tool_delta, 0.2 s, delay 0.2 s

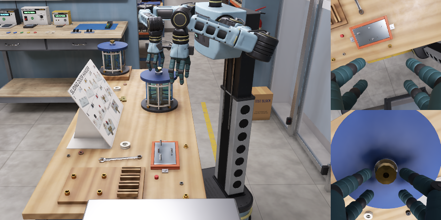R -53 543 1629, 0 100 0, -41 0 -91, 38, tips 18 -27 131, 19 27 131, -19 27 131, -19 -27 131. L 51 433 1179, -1 100 1, 30 0 95, 56, tips 19 36 131, 19 -37 131, -19 -36 131, -19 36 131. Base. Camera 755, 0 44 90, 100 1 0

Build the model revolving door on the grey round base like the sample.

R501503500500500483499t500499500i500501500m500499500r500500500 L500500500500500500499t500500500i500500500m500500500r500500500 B500500500
